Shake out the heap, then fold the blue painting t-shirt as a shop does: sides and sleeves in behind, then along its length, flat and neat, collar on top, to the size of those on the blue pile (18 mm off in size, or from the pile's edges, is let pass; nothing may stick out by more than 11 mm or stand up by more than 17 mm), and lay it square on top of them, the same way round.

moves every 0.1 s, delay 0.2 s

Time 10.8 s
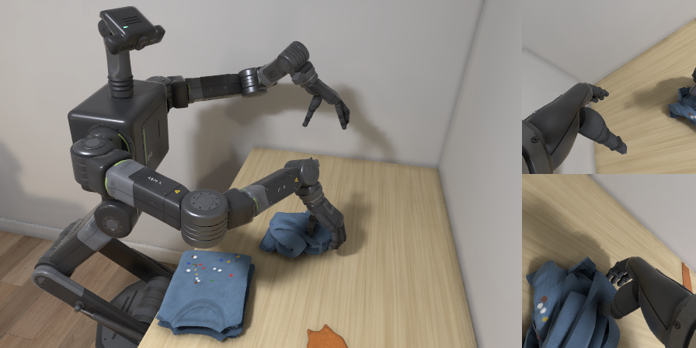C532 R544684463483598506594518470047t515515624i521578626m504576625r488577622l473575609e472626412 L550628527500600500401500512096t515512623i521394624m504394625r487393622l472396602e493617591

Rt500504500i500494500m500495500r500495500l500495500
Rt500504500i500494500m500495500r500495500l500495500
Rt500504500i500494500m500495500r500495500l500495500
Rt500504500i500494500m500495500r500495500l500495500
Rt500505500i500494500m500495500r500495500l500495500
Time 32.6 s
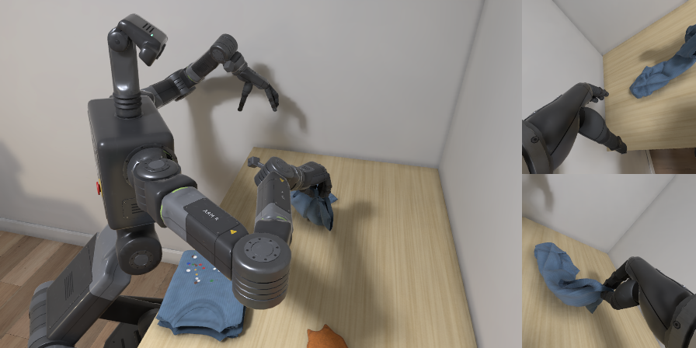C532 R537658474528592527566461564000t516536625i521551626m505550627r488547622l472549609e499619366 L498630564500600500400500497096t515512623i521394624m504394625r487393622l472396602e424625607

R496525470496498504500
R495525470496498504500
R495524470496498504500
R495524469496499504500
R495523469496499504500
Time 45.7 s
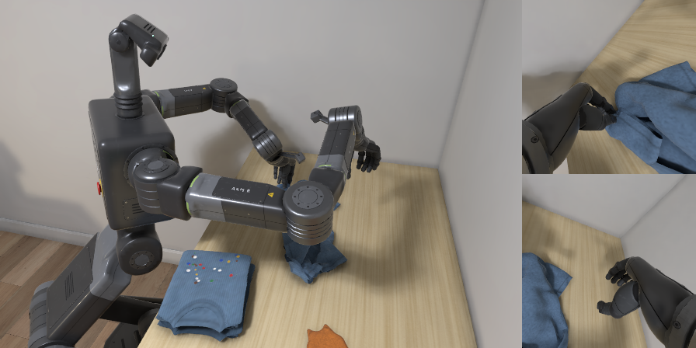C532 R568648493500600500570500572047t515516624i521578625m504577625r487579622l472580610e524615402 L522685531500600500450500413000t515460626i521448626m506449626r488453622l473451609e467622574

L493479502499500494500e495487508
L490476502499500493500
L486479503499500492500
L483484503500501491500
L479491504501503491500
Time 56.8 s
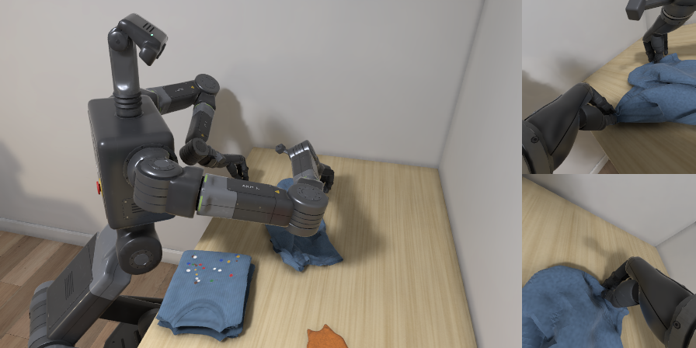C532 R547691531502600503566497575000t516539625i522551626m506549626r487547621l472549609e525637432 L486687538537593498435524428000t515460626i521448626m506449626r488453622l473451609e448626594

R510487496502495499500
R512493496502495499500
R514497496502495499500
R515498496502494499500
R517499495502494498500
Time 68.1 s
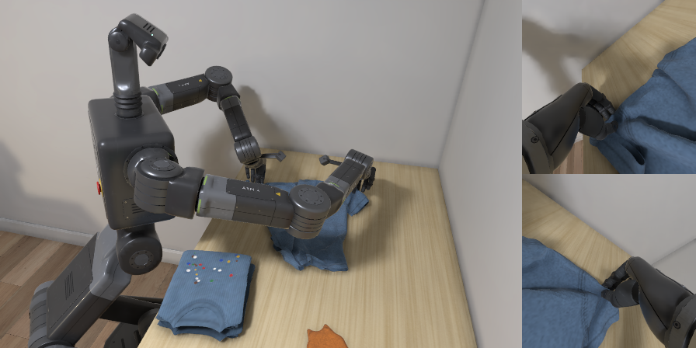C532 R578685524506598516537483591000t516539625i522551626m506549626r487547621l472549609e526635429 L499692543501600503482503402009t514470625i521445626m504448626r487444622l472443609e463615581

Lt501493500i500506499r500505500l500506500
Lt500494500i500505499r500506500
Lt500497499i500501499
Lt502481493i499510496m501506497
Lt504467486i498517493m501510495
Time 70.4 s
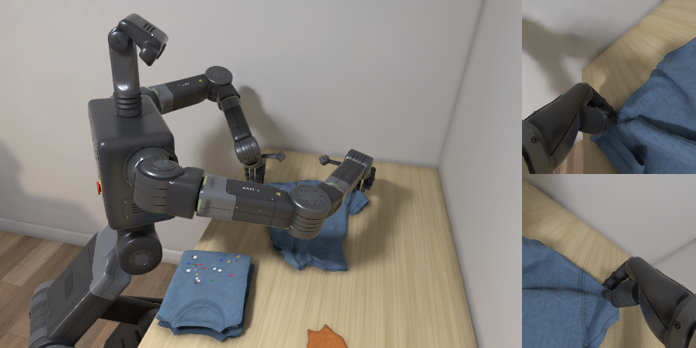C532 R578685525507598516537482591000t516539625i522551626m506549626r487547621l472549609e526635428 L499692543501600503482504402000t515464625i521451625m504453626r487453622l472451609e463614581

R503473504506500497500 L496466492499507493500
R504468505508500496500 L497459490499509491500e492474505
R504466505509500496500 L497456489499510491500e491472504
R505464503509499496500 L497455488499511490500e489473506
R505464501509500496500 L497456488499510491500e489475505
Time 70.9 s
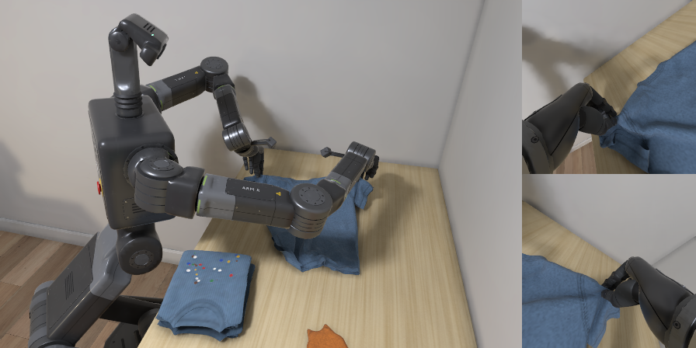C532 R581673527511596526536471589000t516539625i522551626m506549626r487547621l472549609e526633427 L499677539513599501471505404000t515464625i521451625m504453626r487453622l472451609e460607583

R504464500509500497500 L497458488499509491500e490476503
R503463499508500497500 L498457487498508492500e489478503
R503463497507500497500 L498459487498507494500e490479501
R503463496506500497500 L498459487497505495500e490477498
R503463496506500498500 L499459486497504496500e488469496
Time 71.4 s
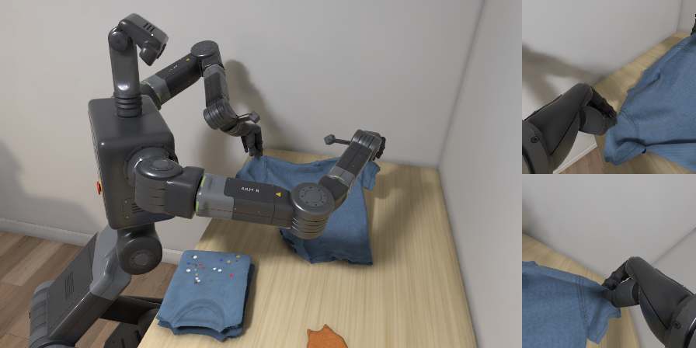C532 R584655528517590540534457584000t516539625i522551626m506549626r487547621l472549609e527630423 L499655533528596496457508410000t515464625i521451625m504453626r487453622l472451609e455594585

R503463495505500498500 L499459486497504496500e486467494
R503463494505500498500 L499460486497505496500e486473496
R502464493505500497500 L498460486497505496500
R502463492506500498500 L499460486497504496500
R502463491506500498500 L499461485497504496500
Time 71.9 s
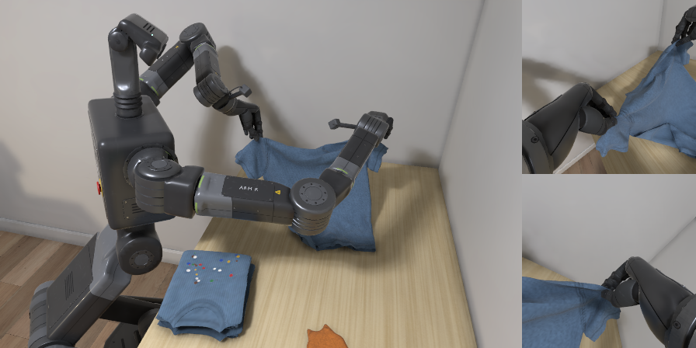C532 R586636525520585548532448579000t516539625i522551626m506549626r487547621l472549609e527625420 L499635526534593488451507413000t515464625i521451625m504453626r487453622l472451609e449580583

R503463490506500498500 L500461485497504496500
R502463489505500497500 L500461485497505496500
R501463488505500497500e500488493 L500461485497505496500e492485494
R500462488505500498500 L499462484497504496500e492485493
R501462486506500498500 L499462483497504495500e494486492
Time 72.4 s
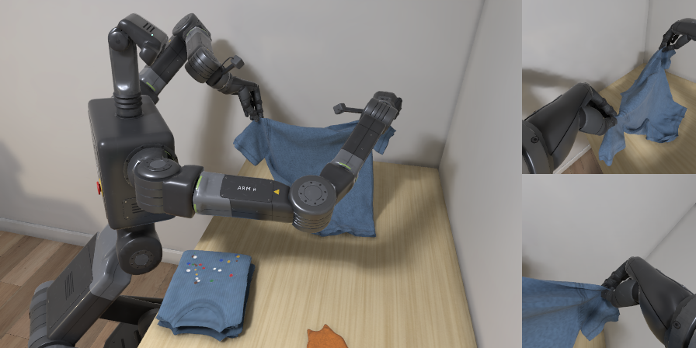C532 R588616520524578557529438573000t516539625i522551626m506549626r487547621l472549609e527620416 L499613517540590480444507417000t515464625i521451625m504453626r487453622l472451609e444571580

R501462485506500498500 L500463483497505495500e496489492
R501462484505500497500 L500463484497505496500e496489492
R500463484505500497500 L500463484497504496500e496489491
R500462482506500498500 L500463483497504496500
R499462481506500498500 L500464482497505495500
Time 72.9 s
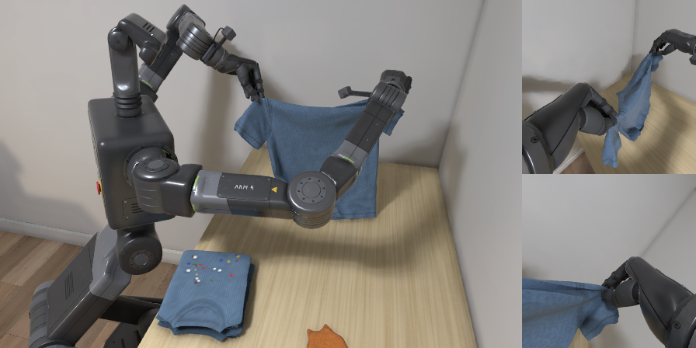C532 R589599514527572564527431567000t516539625i522551626m506549626r487547621l472549609e527616413 L500596509544586474439507421000t515464625i521451625m504453626r487453622l472451609e441565577

R499461480505500497500 L500465483497505495500
R499462479505500498500 L501465483497504495500
R499462478505500498500 L501466482497504496500
R498463477505500498500 L501467482497504496500
R498464478505500498500e497488494 L500470483497504496500
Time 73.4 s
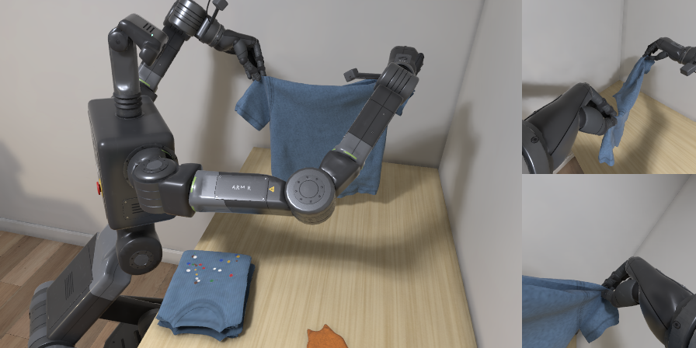C532 R589580503529565570525424560000t516539625i522551626m506549626r487547621l472549609e526611410 L501578499548581466434508425000t515464625i521451625m504453626r487453622l472451609e441560571

R498468480505500498500e497487493 L500473485497504496500
R498474484504500498500e498491496 L500478488498503497500
R498482488 L500485492498502498500
R498489494501500499500 L499492496
hold
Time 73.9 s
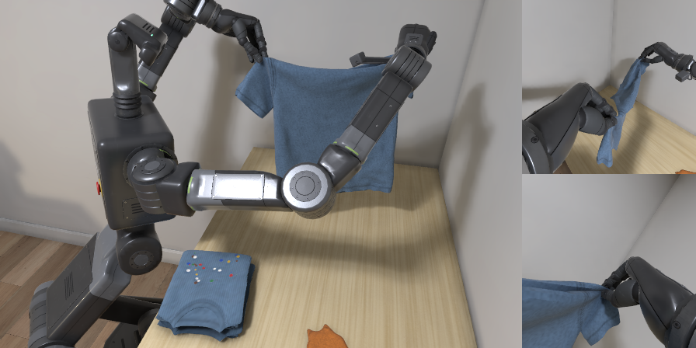C532 R589564493531558575522419554000t516539625i522551626m506549626r487547621l472549609e524606407 L502564491550577460430508429000t515464625i521451625m504453626r487453622l472451609e441556564

L498498501500500499500
hold
L498499500
hold
hold
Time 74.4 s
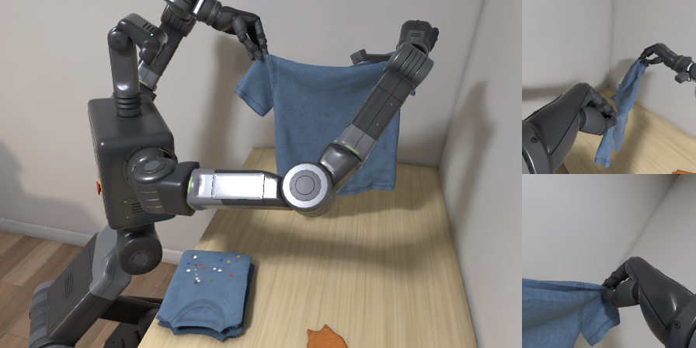C532 R589563492531558576522418553000t516539625i522551626m506549626r487547621l472549609e524605407 L502564490550576459430509429000t515464625i521451625m504453626r487453622l472451609e441555564

R497498501 L498499501
R497498502
hold
hold
hold
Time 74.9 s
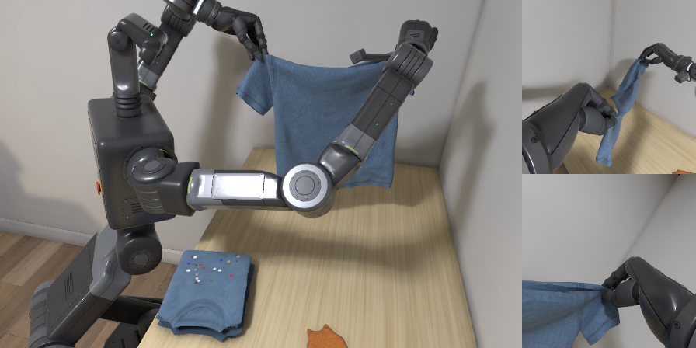C532 R589563492531558576522418553000t516539625i522551626m506549626r487547621l472549609e524605407 L502564490550576459430509429000t515464625i521451625m504453626r487453622l472451609e441555564

hold
hold
hold
hold
hold
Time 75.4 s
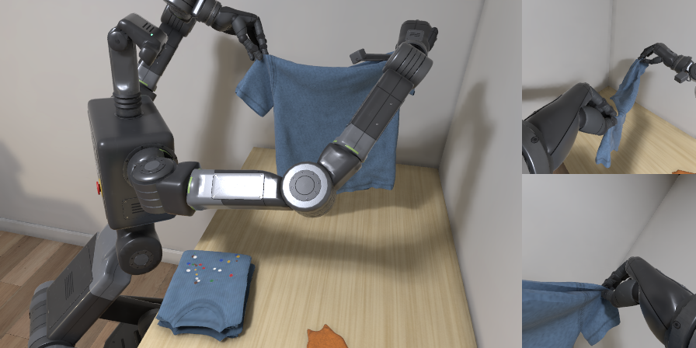C532 R589563492531558576522418553000t516539625i522551626m506549626r487547621l472549609e524605407 L502564490550576459430509429000t515464625i521451625m504453626r487453622l472451609e441555564

hold
hold
hold
R498482505 L497482505
R498472509 L497472509
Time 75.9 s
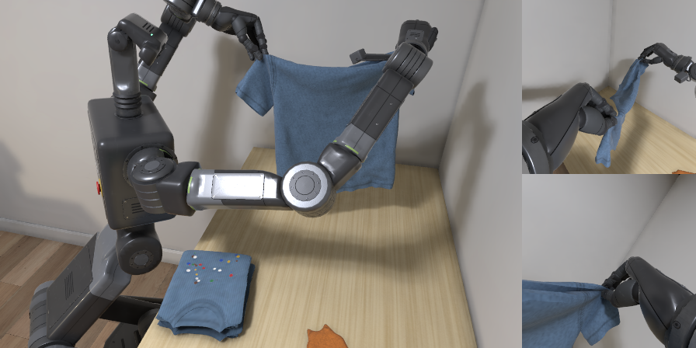C532 R589563492531558576522418553000t516539625i522551626m506549626r487547621l472549609e524605407 L502564490550576459430509429000t515464625i521451625m504453626r487453622l472451609e441555564

R497497504 L497498504e497499502
R498531497 L498532497e504506505
R500512497 L500512498
R500473503 L500473503
R496485503 L496487503
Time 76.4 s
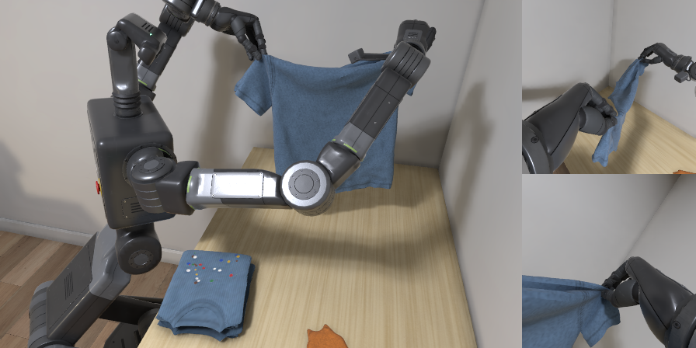C532 R589565493531558575522419554000t516539625i522551626m506549626r487547621l472549609e524606408 L502566491550576459430509429000t515464625i521451625m504453626r487453622l472451609e440555565

R495527498e498518482 L495527497
R499528494e498519481 L499527495
R501501495 L501500495
R499486499 L499487499
hold
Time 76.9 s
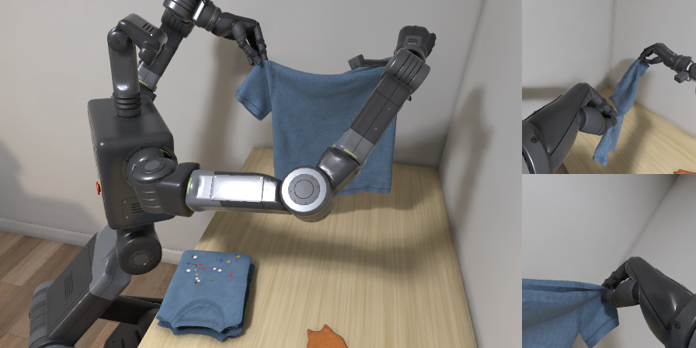C532 R589566492531557576522418553000t516539625i522551626m506549626r487547621l472549609e524607406 L502566490550576459430509429000t515464625i521451625m504453626r487453622l472451609e441556565

hold
R498499501 L498499501
hold
hold
hold
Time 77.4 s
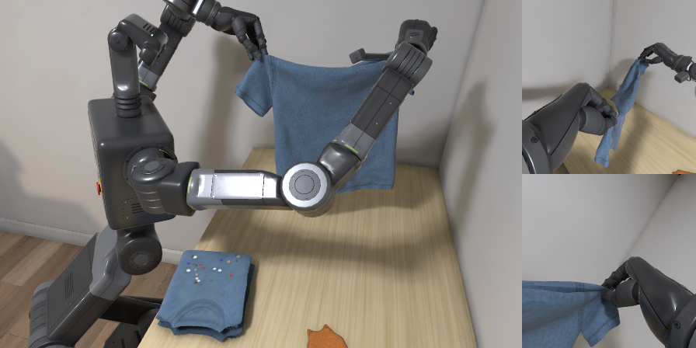C532 R589563493531558576522418553000t516539625i522551626m506549626r487547621l472549609e524605407 L502564490550576459430509429000t515464625i521451625m504453626r487453622l472451609e441556564

hold
hold
hold
hold
L498498501
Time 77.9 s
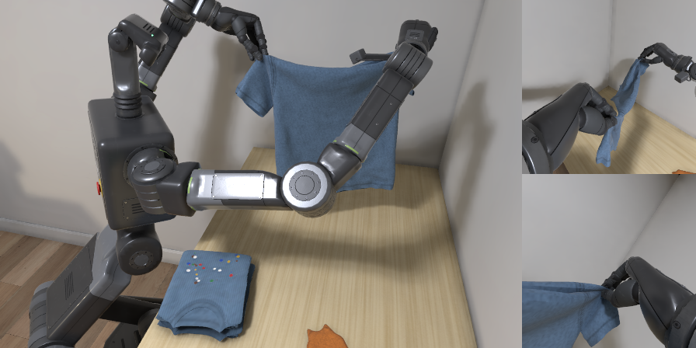C532 R589563492531558576522418553000t516539625i522551626m506549626r487547621l472549609e524605407 L502564490550576459430509429000t515464625i521451625m504453626r487453622l472451609e441556564

hold
hold
hold
hold
hold
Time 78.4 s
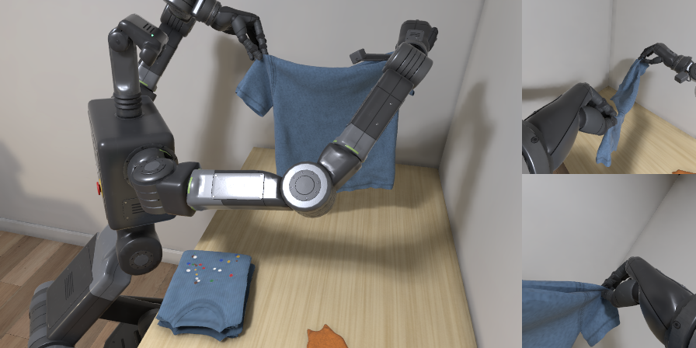C532 R589563492531558576522418553000t516539625i522551626m506549626r487547621l472549609e524605407 L502564490550576459430509429000t515464625i521451625m504453626r487453622l472451609e441556564

hold
hold
L498499501
hold
hold
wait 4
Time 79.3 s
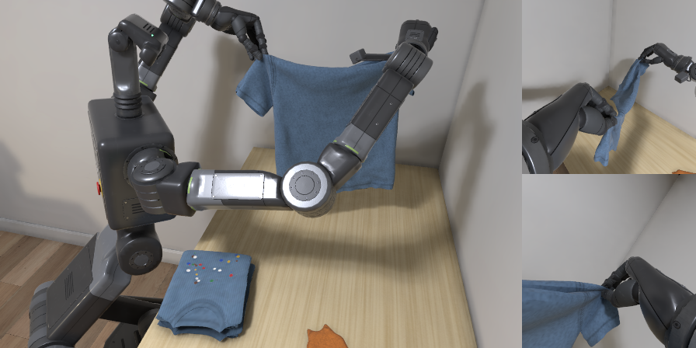C532 R589563492531558576522418553000t516539625i522551626m506549626r487547621l472549609e524605407 L502564490550576459430509429000t515464625i521451625m504453626r487453622l472451609e441556564

hold
R498501497 L498501497500501500500
R499503493499500500500 L499503492501502500500
R499506487498500501500 L499506486501502500500
R499507483498500501500 L499508482501502500500
R499509480497500501500 L499510479502503500500
R499510479497499501500 L499511477502504499500e506497486
R499511478497499501500 L499512477502504499500
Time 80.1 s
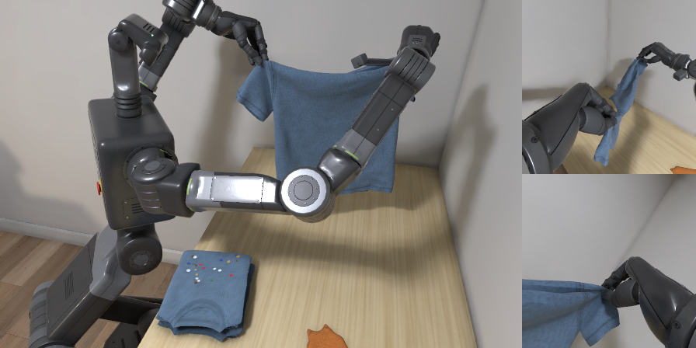C532 R589566488531560574523420555000t516539625i522551626m506549626r487547621l472549609e523607404 L502566485549577459428509431000t515464625i521451625m504453626r487453622l472451609e443555561

R499512478497500501500 L498512477501504499500
R499512477497500501500 L499512476502504500500
R499511477497500502500 L499512476502504500500
R499511477496500502500 L500511476502504500500
R499511478496500501500 L499512476501504500500
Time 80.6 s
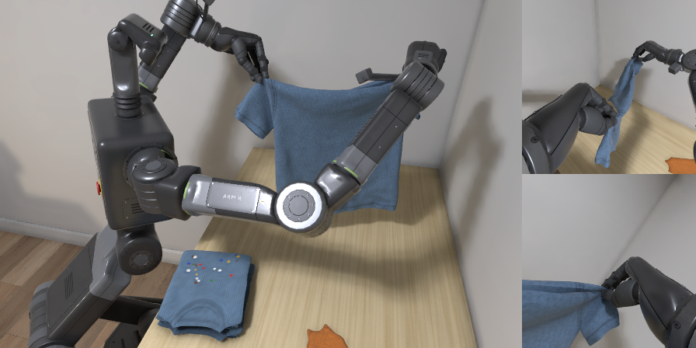C532 R590573475529564571524423559000t516539625i522551626m506549626r487547621l472549609e521611395 L503573472547578459423513437000t515464625i521451625m504453626r487453622l472451609e447555551

R499511478497500501500 L499512476501504499500e501495481
R500512478497500501500 L499512476501504499500e494490479
R499511477497500501500 L498511476502504499500e491488478
R499511477496499501500 L498511477502504500500e493491477
R499511477496499501500 L499511477502504500500
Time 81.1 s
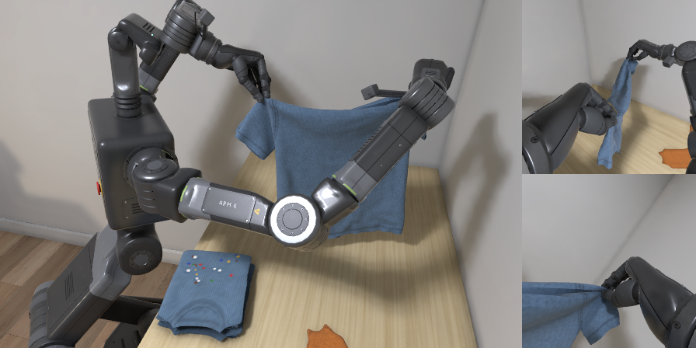C532 R590579464528568568526427563000t516539625i522551626m506549626r487547621l472549609e518612390 L503579460544579458419515443000t515464625i521451625m504453626r487453622l472451609e448553544

R500512479497500502500 L500511477501504500500
R500511480497500502500 L500511478501504500500e511507480
R500509482497500501500 L500510480501503499500e510507482
R499506486 L499507485501503499500
R498504490499500500500 L498504490
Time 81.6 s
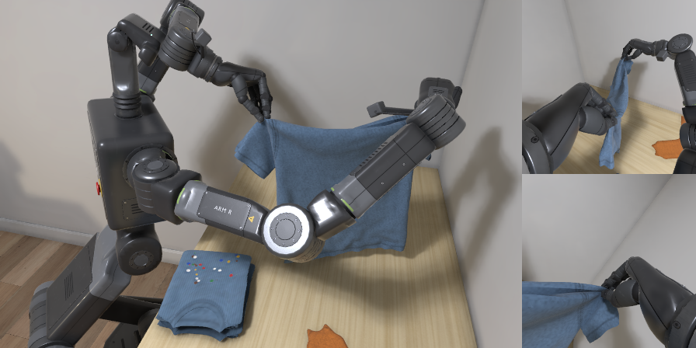C532 R591587451525573564527432568000t516539625i522551626m506549626r487547621l472549609e515614385 L504586447541581457416516449000t515464625i521451625m504453626r487453622l472451609e449552532

R498502495499500501500 L498502495
L498500499500500500500
hold
hold
hold
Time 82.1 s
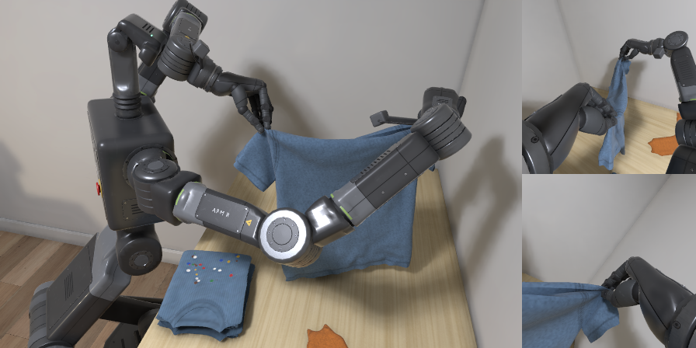C532 R591589447525574562528433569000t516539625i522551626m506549626r487547621l472549609e515614384 L504588443541581457415517451000t515464625i521451625m504453626r487453622l472451609e450553530

hold
hold
hold
hold
hold
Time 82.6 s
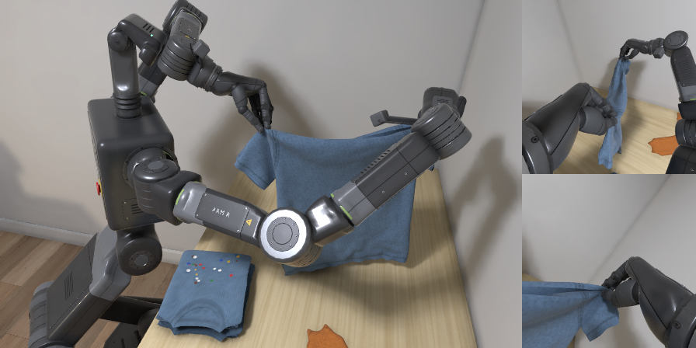C532 R591589447525574562528433569000t516539625i522551626m506549626r487547621l472549609e515614384 L504588443541581457415517451000t515464625i521451625m504453626r487453622l472451609e450553530

hold
hold
hold
hold
hold
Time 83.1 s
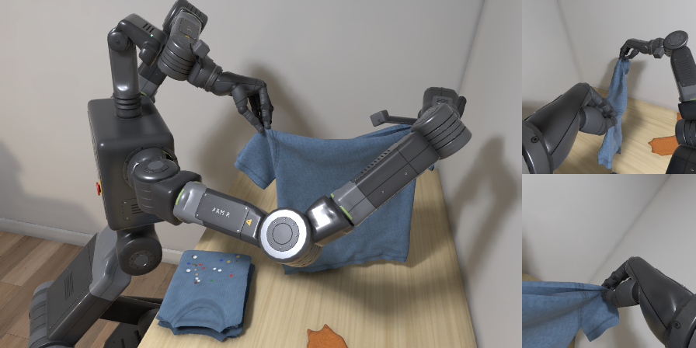C532 R591589447525574562528433569000t516539625i522551626m506549626r487547621l472549609e515614384 L504588443541581457415517451000t515464625i521451625m504453626r487453622l472451609e450553530

hold
hold
hold
hold
hold
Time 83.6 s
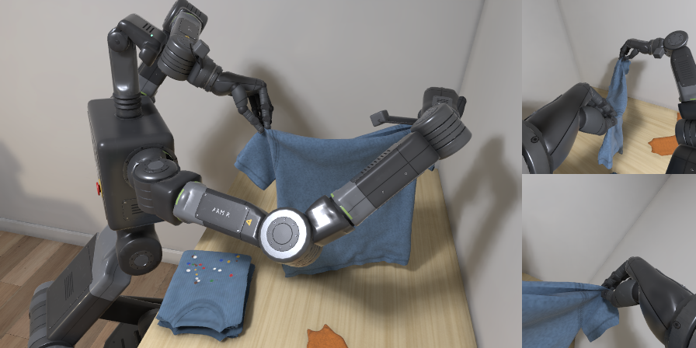C532 R591589447525574562528433569000t516539625i522551626m506549626r487547621l472549609e515614384 L504588443541581457415517451000t515464625i521451625m504453626r487453622l472451609e450553530

hold
hold
hold
hold
hold
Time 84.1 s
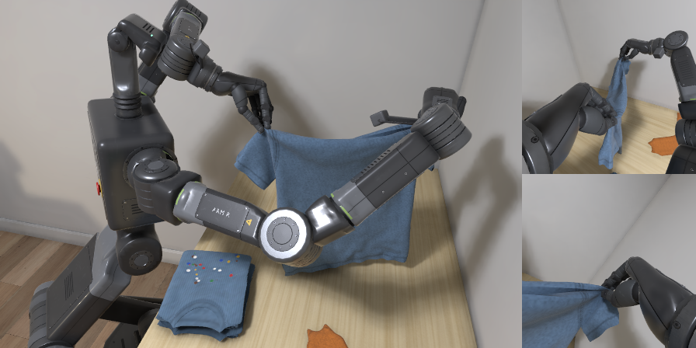C532 R591589447525574562528433569000t516539625i522551626m506549626r487547621l472549609e515614384 L504588443541581457415517451000t515464625i521451625m504453626r487453622l472451609e450553530

hold
hold
hold
R498501505 L498502505
R498505509499500500500 L498506509
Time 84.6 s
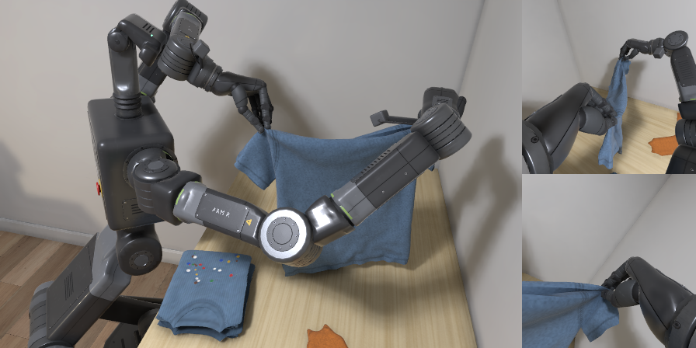C532 R591589447525574562528433569000t516539625i522551626m506549626r487547621l472549609e515614384 L504588443541581457415517451000t515464625i521451625m504453626r487453622l472451609e450553530

R498509515498500500500e499502499 L498510514500499500500e496497507
R498512519498500500500 L498513518500498500500e494496509
R498515522498500500500 L497516521501497500500e495497511
R498518523498500500500 L497518523e496498512
R498519524498500500500 L497519523501497501500e496498511
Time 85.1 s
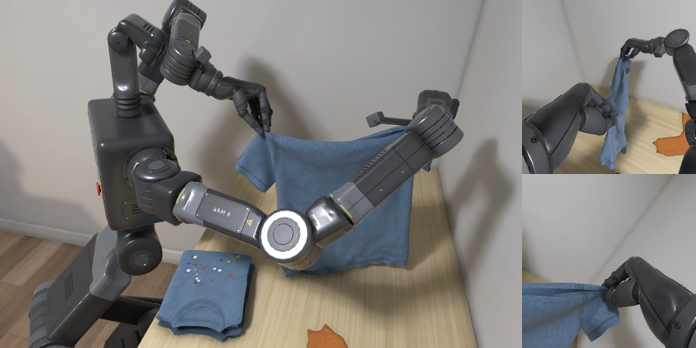C532 R591593453525576561528435570000t516539625i522551626m506549626r487547621l472549609e515615384 L503593449542581458415517449000t515464625i521451625m504453626r487453622l472451609e449552533

R497519524498500501500 L497519523501497501500e498500511
R497519523498500501500 L497519522501496502500e501502510
R497519523 L497520523501496502500
R497519523498500500500 L498520523501496502500
R497520523498500501500 L497520522501497502500
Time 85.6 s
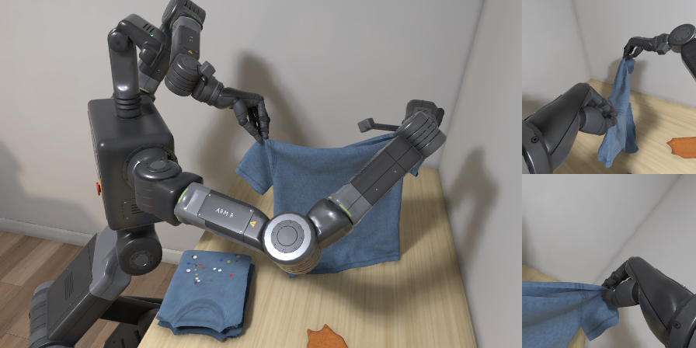C532 R590604465524578558529437572000t516539625i522551626m506549626r487547621l472549609e516619385 L502604460542582461418516445000t515464625i521451625m504453626r487453622l472451609e448552540

R498519523498500501500 L497520522502497502500
R498520523 L497521522502497502500e508509511
R497520523498500500500 L497521522502496501500
R497521522 L497520522501496501500
R497520522498500500500 L497520522501497502500
